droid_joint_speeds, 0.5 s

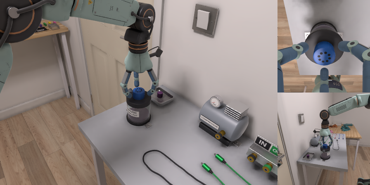R joints -23 20 81 -5 69 131, 481 201 129, 0 0 -100, -28 -96 0, 63, tips 0 -40 146, 35 18 146, -33 21 146. Torso joints 166. Base. Camera 227 -345 540, 35 74 -57, 91 -42 0

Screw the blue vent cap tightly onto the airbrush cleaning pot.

[-0.04, -0.44, 0.31, -0.03, -0.13, -0.12, 0.55, 0.000, 0.000, 0.000, -0.002, 0.000, 0.000, 0.002, -0.002, 0.001, 0.000, 0.000, 0.000, 0.000]
